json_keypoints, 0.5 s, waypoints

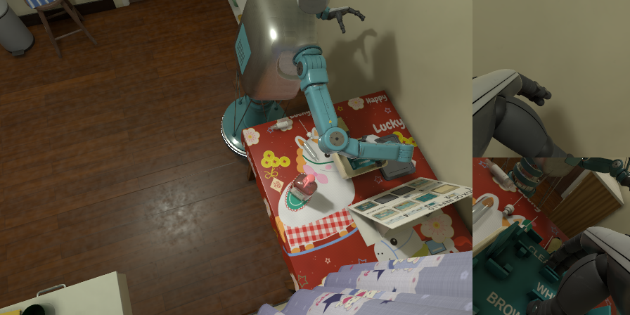R 350 -523 818, 0 0 -100, -15 99 0, 45, tips 15 14 124, 21 74 126, 4 74 125. L 462 100 942, 41 -90 -14, -90 -38 -22, 96, tips 15 12 123, 21 -106 124, 4 -106 125. Base. Camera -369 -939 2061, 10 36 -93, 98 -19 3
{"right": {"points": [350.4, -522.7, 938.1, 354.8, -555.4, 818.2, 345.0, -490.8, 818.0], "thumb": [15.5, 13.9, 124.3], "index": [20.7, 74.3, 125.6], "middle": [4.0, 74.2, 125.0]}, "left": {"points": [412.4, 208.5, 958.7, 409.5, 78.5, 929.2, 513.8, 122.1, 955.2], "thumb": [15.2, 12.0, 123.1], "index": [21.2, -105.6, 124.2], "middle": [4.1, -106.2, 125.3]}, "base": [0.0, 0.0, 0.000]}

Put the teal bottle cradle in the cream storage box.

{"right": {"points": [356.4, -519.5, 870.5, 357.0, -546.3, 750.8, 348.9, -495.9, 750.3], "thumb": [15.7, 28.0, 122.4], "index": [21.1, 65.0, 123.5], "middle": [4.2, 69.2, 124.2]}, "left": {"points": [412.3, 208.5, 958.9, 409.4, 78.6, 929.3, 513.7, 122.2, 955.3], "thumb": [15.1, 11.9, 123.1]}, "base": [-0.3, 0.1, 0.000]}
